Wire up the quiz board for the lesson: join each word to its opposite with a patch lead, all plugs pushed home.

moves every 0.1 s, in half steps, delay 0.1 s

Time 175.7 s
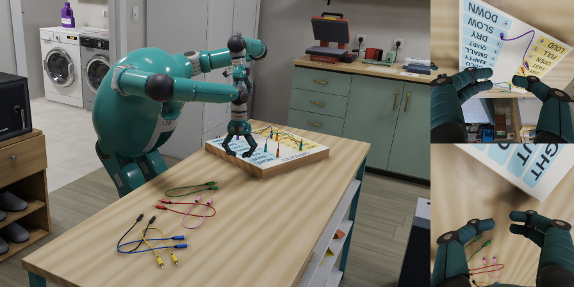C521 R533659630508599494596490473023t500479630i512519631m488519630e460590599 L539621700523597488551499586029t500524630i512478630m488478630e555581774

R433502457502570500500
R433506455502566498500 L500500500
R436512453502560498500e438490480
R445522456502552500500
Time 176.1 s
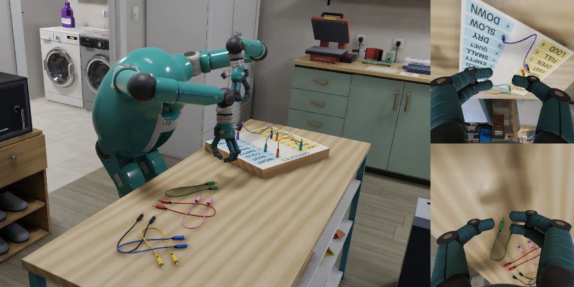C521 R517660619505600493564491424023t500479630i512519631m488519630e446589593 L537623700522597487549500587029t500524630i512478630m488478630e555582773

R457530462500542500500
R471538474500532500500
R486538486500524500500
R495530495500514500500
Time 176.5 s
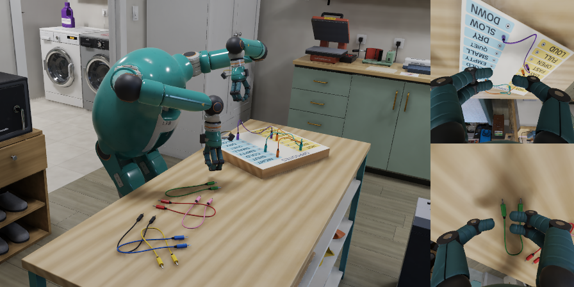C521 R508666611503600492536492407023t500479630i512519631m488519630e437589590 L537623700522597487549500587029t500524630i512478630m488478630e555582773

R498518498500508500500
R500508498
hold
hold
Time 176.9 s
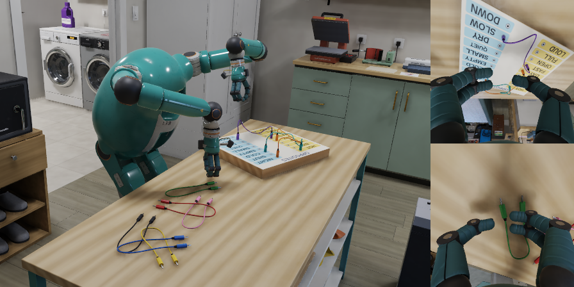C521 R507671610502600492529492405023t500479630i512519631m488519630e437591590 L537623700522597487549500587029t500524630i512478630m488478630e555582773

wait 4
R500498500 L500498500
hold
hold
hold
R502508498500494500500
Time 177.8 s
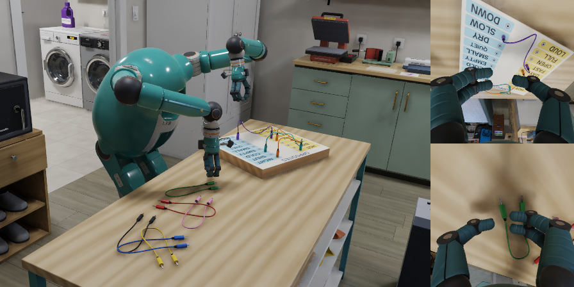C521 R507670610503600492529492405023t500479630i512519631m488519630e437591590 L537622700522597487549500587029t500524630i512478630m488478630e555582773

R503516496500486500500
R503520494500482500500
R503520494500482500500
R503522496500486500500
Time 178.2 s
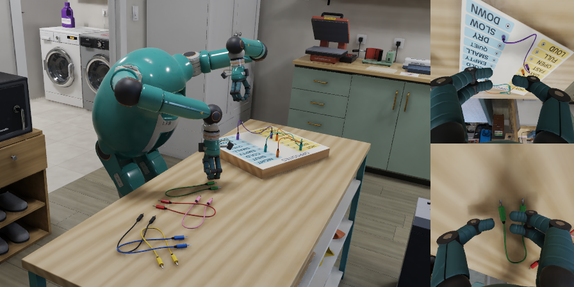C521 R507673609503600492537492407023t500479630i512519631m488519630e437593590 L537623700522597487549500587029t500524630i512478630m488478630e555582773

R502522498500490500500
R500520498
R500516500
R500514500
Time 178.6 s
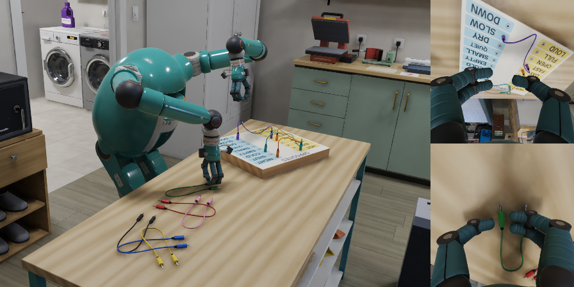C521 R508678609504600493544492411023t500479630i512519631m488519630e438595590 L537623700522597487549500587029t500524630i512478630m488478630e555582773

R500514500
hold
Rm500501501
hold
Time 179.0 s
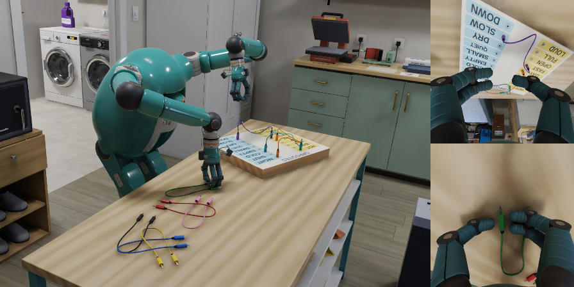C521 R508680609504600492544491411022t500480629i512519631m488519630e439596590 L537622700522597487549500587029t500524630i512478630m488478630e555582773

Ri500501500
Rt500504500i500496500m500497501
Rt500505500i500495500m500496500
R500504500m500496500
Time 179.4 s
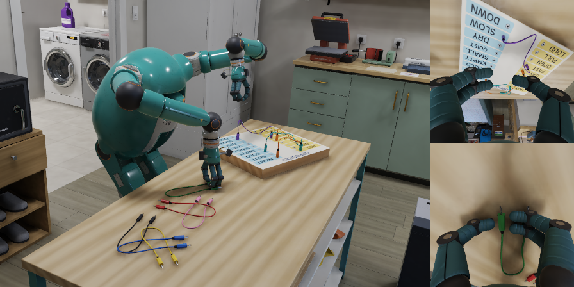C521 R508680609504600492544491411022t500480629i512519630m488518630e439596590 L537623700522597487549500587029t500524630i512478630m488478630e555582773

R498504500t500504500i500495500m500496500
Rt500503500i500495500m500496500
Rt500503500i500495500m500496501
Rt500503500i500495500m500496501
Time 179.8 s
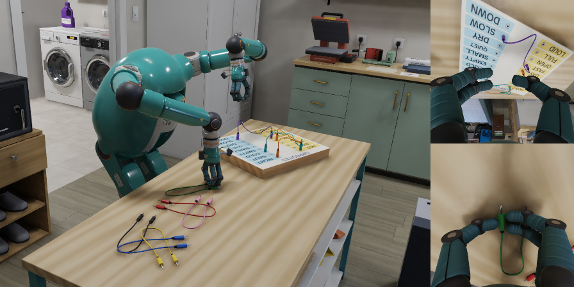C521 R508679608504600492544491411012t500485629i512514630m488514630e438596590 L537623700522597487549500587029t500524630i512478630m488478630e555582773

Rt500499500i500500501m500496501
Rt500502498i500498499m500499499
R498504500
R498494500t500504498i500497498m500499499
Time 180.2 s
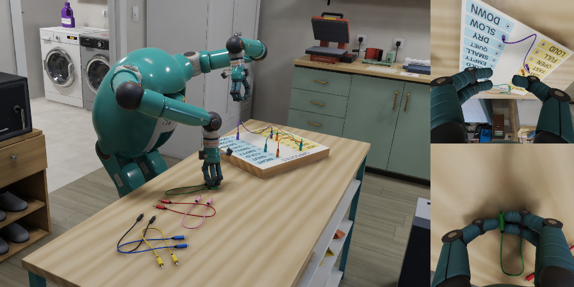C521 R508679608504600492544491411008t500486630i512511631m488510630e438596590 L537622700522597487549500587029t500524630i512478630m488478630e555582773

R498480500500498500500i500497499
R500448500503488494500m500498500e480468499
R498416500506474489500i500497499m500497499
R496388499508460483500t500504498i500496498
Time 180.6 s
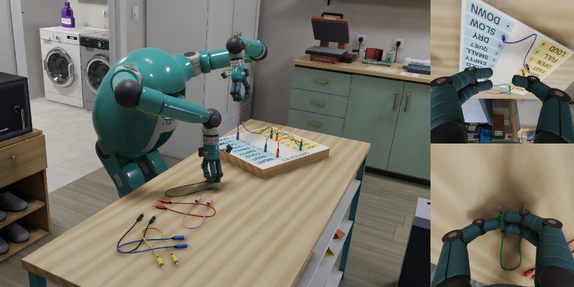C521 R508676609505600492546491411006t500487629i512510630m488511630e436593590 L537623700522597487549500587029t500524630i512478630m488478630e555582773

R494372497509450479500t500505498m500496498
R495364495506442473500i500495498
R492364497502436468500t500506497m500495498
R492364497499434464500t500507496i500494497
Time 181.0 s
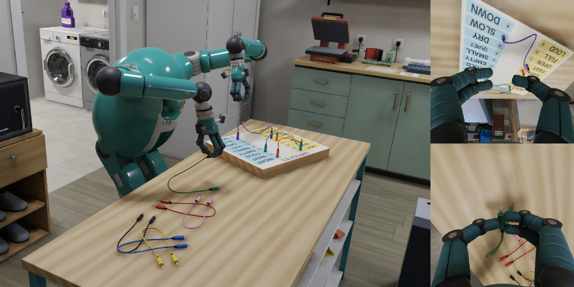C521 R507647608523597503573485433006t500487630i512510630m488510630e421583589 L537623700522597487549500587029t500524630i512478630m488478630e555581774

R493360495495432461500m500494497
R493362495490432456500
R493362495486434454500t500508495i500493496m500493496
R494370497482438451500
